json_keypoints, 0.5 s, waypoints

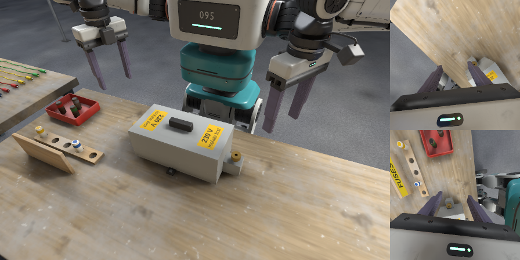R 383 -203 181, 0 0 -100, -95 31 0, 80. L 363 296 181, 0 0 -100, 86 -51 0, 80. Base. Camera 807 294 521, -65 -34 -68, -45 89 -2
{"right": {"points": [382.9, -203.2, 301.1, 430.3, -218.6, 181.1, 335.6, -187.6, 181.1]}, "left": {"points": [363.2, 296.4, 300.8, 405.6, 270.6, 180.7, 320.0, 321.7, 180.9]}, "base": [0.0, 0.0, 0.000]}

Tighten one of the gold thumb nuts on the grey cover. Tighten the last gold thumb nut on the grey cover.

{"done": true}
